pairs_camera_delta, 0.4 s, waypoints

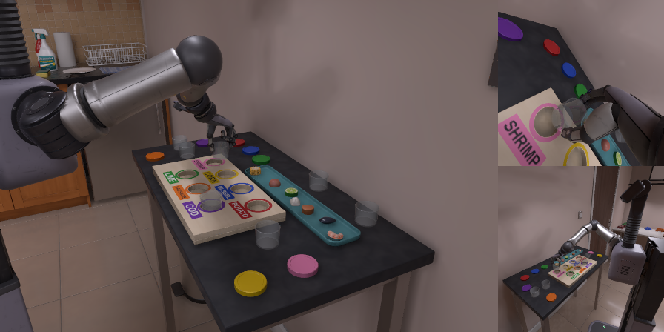R -81 -57 1144, 2 92 39, 81 -25 53, 43, tips 13 10 105, 20 67 105, 5 64 105, -9 34 49. Base. Camera 1336, -2 -92 -40

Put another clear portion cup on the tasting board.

position x=+20 y=+37 z=-79 rotation rx=-0.1 ry=-0.1 rz=+0.2 grip=-14 thumb thumb_x=+1 thumb_y=+12 thumb_z=-1 index index_x=-1 index_y=-7 index_z=-1 middle middle_x=+0 middle_y=-5 middle_z=-1 ring ring_x=+0 ring_y=+0 ring_z=-1 | base forward=+0 left=+0 turn_left=+0.0
